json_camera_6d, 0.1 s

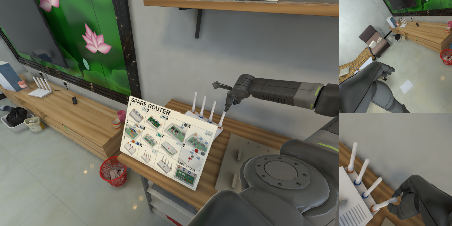R 306 -27 734, -1 74 67, 34 -63 70, 7, tips 17 30 124, 16 59 126, 6 45 69, -10 42 62, -21 41 56. L -514 235 44, -1 75 66, 76 44 -48, 96, tips 15 12 123, 21 -106 124, 4 -106 125, -13 -107 122, -28 -104 102. Base. Head -39 40. Camera 638, 1 -75 -66
{"right": {"position": [0.306, -0.027, 0.734], "rotation": [-0.939, -0.237, 0.250, 0.344, -0.629, 0.697], "gripper": 0.007, "thumb": [0.017, 0.030, 0.124], "index": [0.016, 0.059, 0.126], "middle": [0.006, 0.045, 0.069], "ring": [-0.010, 0.042, 0.062], "little": [-0.021, 0.041, 0.056]}, "left": {"position": [-0.514, 0.235, 0.044], "rotation": [0.652, -0.494, 0.576, 0.758, 0.438, -0.482], "gripper": 0.096, "thumb": [0.015, 0.012, 0.123], "index": [0.021, -0.106, 0.124], "middle": [0.004, -0.106, 0.125], "ring": [-0.013, -0.107, 0.122], "little": [-0.028, -0.104, 0.102]}, "base": [0.000, 0.000, 0.000], "head": [-0.686, 0.700]}

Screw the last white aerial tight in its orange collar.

{"right": {"position": [0.306, -0.027, 0.734], "rotation": [-0.939, -0.237, 0.250, 0.345, -0.629, 0.697], "gripper": 0.006, "thumb": [0.008, 0.031, 0.124], "index": [0.024, 0.058, 0.126], "middle": [0.006, 0.045, 0.069], "ring": [-0.010, 0.042, 0.062], "little": [-0.021, 0.041, 0.055]}, "left": {"position": [-0.514, 0.235, 0.044], "rotation": [0.652, -0.494, 0.576, 0.758, 0.438, -0.483], "gripper": 0.096, "thumb": [0.015, 0.012, 0.123], "index": [0.021, -0.106, 0.124], "middle": [0.004, -0.106, 0.125], "ring": [-0.013, -0.107, 0.122], "little": [-0.028, -0.104, 0.102]}, "base": [0.000, 0.000, 0.000], "head": [-0.686, 0.700]}
